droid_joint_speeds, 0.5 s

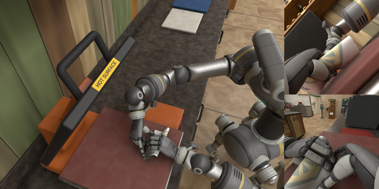R joints 124 17 -57 50 104 -74 1, 845 -7 110, -39 48 -79, 77 64 1, 61, tips 13 -10 103, 13 89 104, 5 37 63, -8 34 56, -18 33 50. L joints 104 35 -61 95 55 -10 7, 838 -13 114, 59 -60 -54, -29 46 -84, 0, tips 14 -37 103, 18 -48 105, 4 -46 104, -10 -43 103, -23 -45 92. Torso joints 80. Camera 1052 384 892, -27 -61 -74, -92 40 1

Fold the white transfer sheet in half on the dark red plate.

[-0.01, 0.00, 0.00, 0.00, 0.00, 0.01, 0.00, 0.24, -0.003, 0.000, -0.002, 0.000, 0.000, 0.000, 0.000, 0.000, 0.000, 0.000, 0.000, 0.000, 0.000, 0.000, 0.000, 0.00, 0.00, 0.00, 0.00, 0.00, 0.00, 0.00, 1.00, 0.000, 0.000, 0.000, 0.000, 0.000, 0.000, 0.000, 0.000, 0.000, 0.000, 0.000, 0.000, 0.000, 0.000, 0.000, 0.000]
